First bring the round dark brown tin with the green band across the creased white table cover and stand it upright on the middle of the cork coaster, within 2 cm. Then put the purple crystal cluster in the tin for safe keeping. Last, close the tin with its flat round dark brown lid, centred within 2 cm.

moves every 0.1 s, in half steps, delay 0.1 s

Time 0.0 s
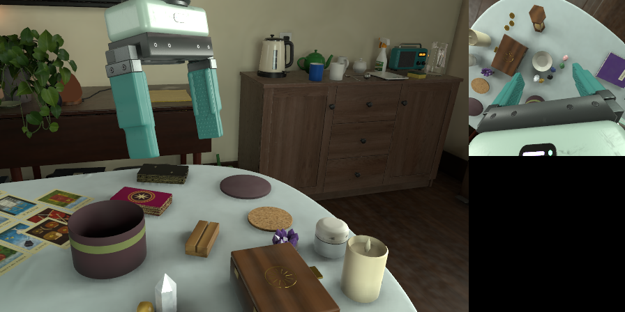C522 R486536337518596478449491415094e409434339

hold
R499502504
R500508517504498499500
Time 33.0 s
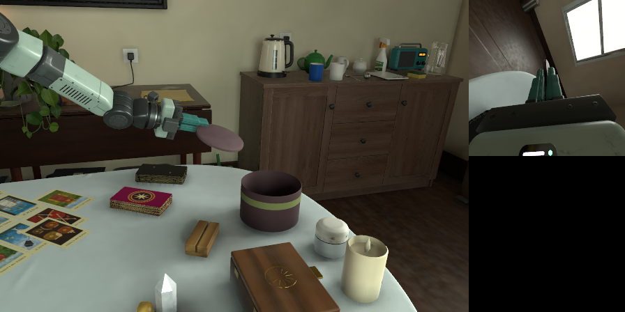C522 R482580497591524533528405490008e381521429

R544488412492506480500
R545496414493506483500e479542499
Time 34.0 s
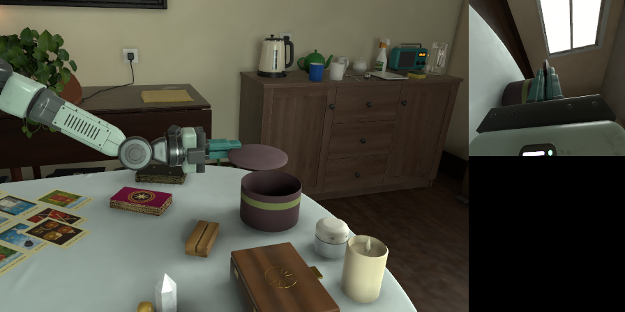C522 R504581453597500524500400499008e378540427

R510518472
hold
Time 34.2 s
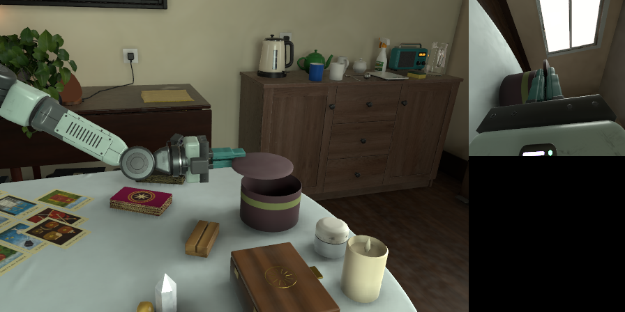C522 R506584447597499523499400500008e380543426

hold
hold
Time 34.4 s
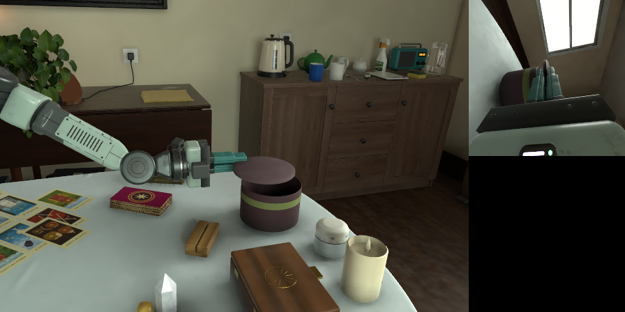C522 R507584447597499523499400500008e380544426

R498512499
R498524499
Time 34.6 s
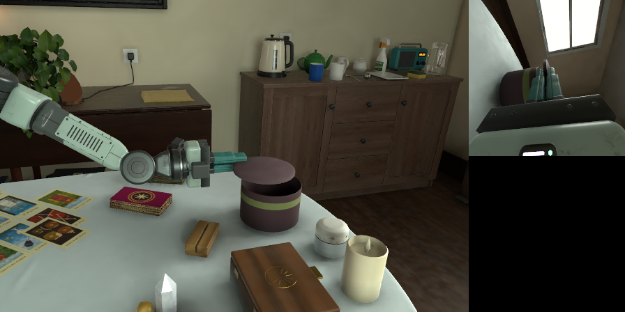C522 R507584447597499523499400500008e380543426

R501528498
R500522500
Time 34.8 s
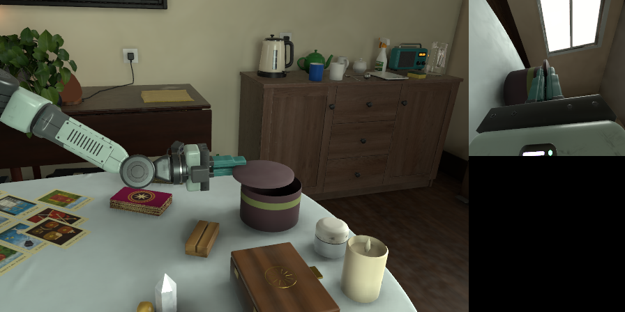C522 R506588447597499523499400500008e380546425

R500512500
hold
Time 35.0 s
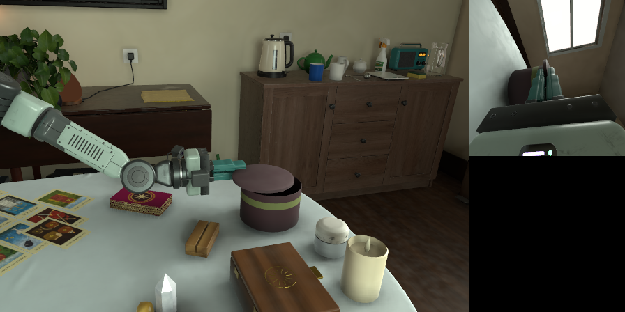C522 R506590447597499523499400500008e381547425

hold
hold
R500500500501500503522
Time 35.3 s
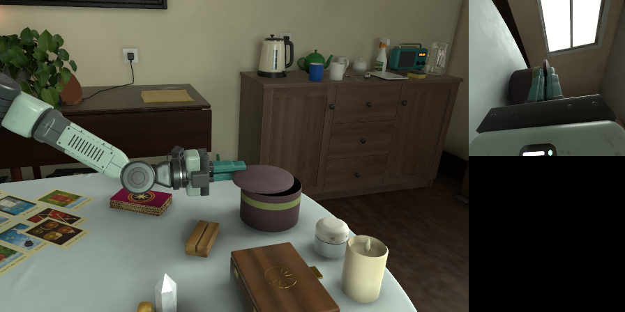C522 R506590447597499523499400500008e381547425

hold
hold
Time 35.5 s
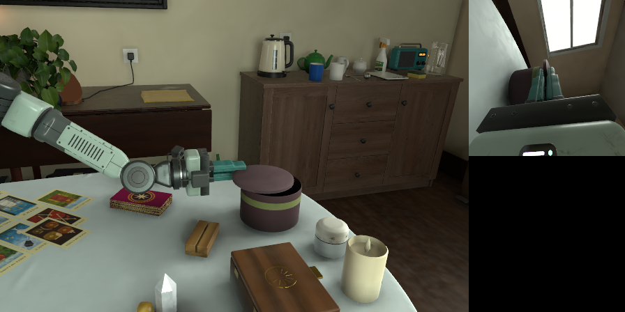C522 R506589447597500523500400499011e381546425

R500502500500500500500
hold
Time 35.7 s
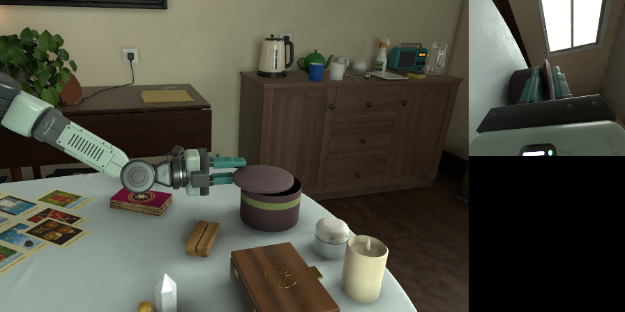C522 R506590447597500523500400499030e381546425

hold
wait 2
R488498511
